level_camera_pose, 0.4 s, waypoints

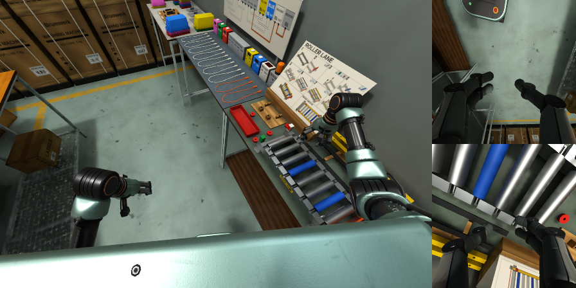R 449 611 424, 0 100 0, -83 0 55, 37, tips 0 -28 146, 12 27 146, -12 27 146. L -292 601 184, -2 98 21, -97 3 -23, 36, tips 0 27 145, 12 -26 146, -12 -26 147. Base. Camera 731, 0 83 56, 100 0 0
R612653356500600500417500555037t500500500i500500500m500500500 L427650296498598521403503477036t500500500i500500500m500500500 B500500500

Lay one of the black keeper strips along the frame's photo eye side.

R641653343500600500401500513036i500499500m500499500 L427650296498598521403503477035i500499500
